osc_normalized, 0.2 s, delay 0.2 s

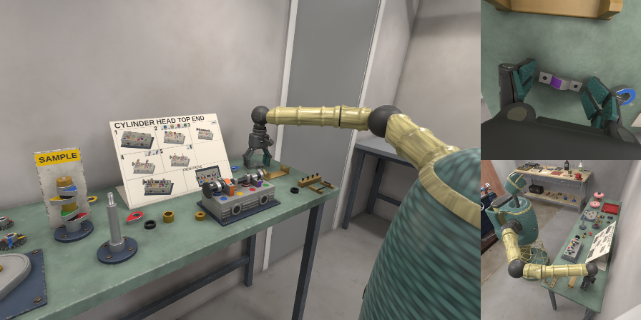R 893 -364 18, 0 0 -100, 25 97 0, 90. Base. Camera 90 432 456, 71 -61 -35, -64 -77 5

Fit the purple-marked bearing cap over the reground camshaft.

[-0.005, 0.003, -0.003, 0.000, 0.000, 0.000, 0.41, 0.000, 0.000, 0.000]
